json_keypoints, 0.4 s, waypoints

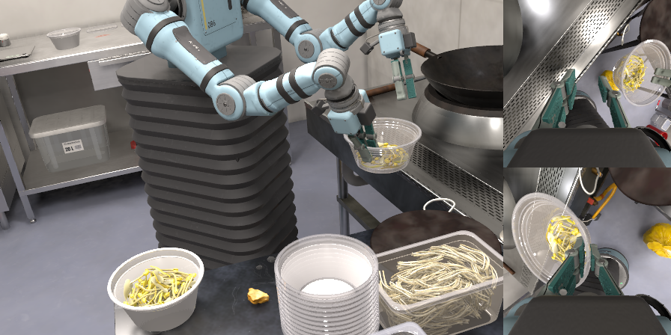R 534 -150 892, 15 38 -91, -12 -91 -40, 8. L 538 96 941, 27 -29 -92, 0 -95 30, 39. Camera 904 -1146 1409, -50 74 -45, 85 51 -12
{"right": {"points": [515.6, -195.8, 1001.6, 535.3, -137.5, 897.7, 532.0, -162.6, 886.6]}, "left": {"points": [504.9, 130.6, 1051.2, 537.6, 68.0, 949.9, 537.4, 124.1, 932.2]}}

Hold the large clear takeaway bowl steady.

{"right": {"points": [527.2, -142.5, 1002.0, 540.1, -82.5, 898.1, 540.1, -105.7, 887.8]}, "left": {"points": [488.6, 118.3, 1047.6, 526.0, 48.2, 953.4, 525.8, 100.0, 931.5]}}
